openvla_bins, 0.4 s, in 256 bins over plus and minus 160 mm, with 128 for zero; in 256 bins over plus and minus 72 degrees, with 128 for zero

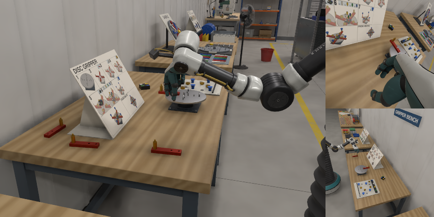R 33 -50 1053, -1 93 36, -25 -35 90, 36, tips 15 21 124, 24 72 126, 6 73 125, -10 40 66, -21 39 60. Base. Camera 1327, 1 -93 -36

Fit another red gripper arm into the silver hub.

117 140 84 128 138 132 96 128 128 128 128 128 128 128 128 128 128 128 128 128 128 128 128 128 128
